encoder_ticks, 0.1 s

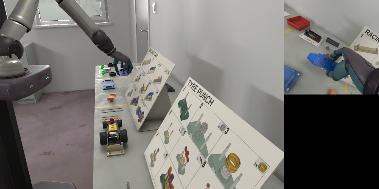R joints -65 38 -19 106 -64 3 100, 428 402 125, -4 14 -99, 95 32 1, 36, tips 15 21 124, 24 72 125, 6 72 125, -10 43 56, -22 42 51. Torso joints 712. Base. Camera 751 -864 482, -16 92 -35, 99 16 -3
1312,2486,1833,3254,1322,2087,3191,36,15,21,124,24,72,125,6,72,125,-10,43,56,-22,42,51,712,0,0,2048

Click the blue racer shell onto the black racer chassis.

1280,2472,1721,3329,1397,1986,3099,21,19,62,109,22,50,119,5,52,118,-10,43,56,-21,42,51,712,0,0,2048
